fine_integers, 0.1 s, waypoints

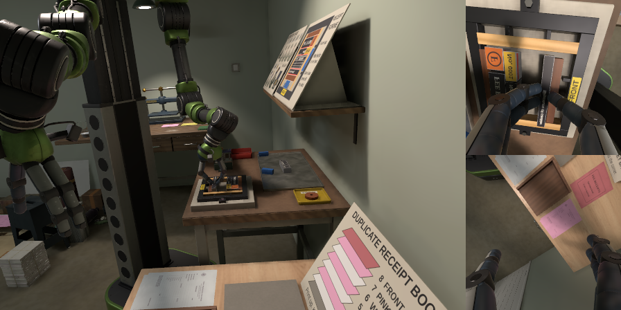R 529 -683 272, 0 0 -100, 100 0 0, 126, tips 0 -75 146, 12 74 147, -12 74 147. L 394 -27 59, 5 5 -100, -86 -50 -7, 8, tips 0 15 144, 12 -11 146, -12 -11 146. Base. Camera 1012 -891 473, -50 82 -29, 86 50 -7
52946,-68268,27231,-22196,-22190,12,12610,0,-7487,14558,1151,7365,14673,-1152,7365,14673,39352,-2748,5881,-26656,15306,-243,832,0,1464,14426,1152,-1061,14623,-1152,-1095,14597,0,0,0

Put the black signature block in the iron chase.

52940,-68280,27267,-22209,-22205,11,12610,0,-7483,14560,1152,7360,14675,-1151,7360,14675,38987,-2965,5873,-26686,15411,-283,0,0,128,13865,1151,65,14103,-1152,20,14142,-70,-27,-6
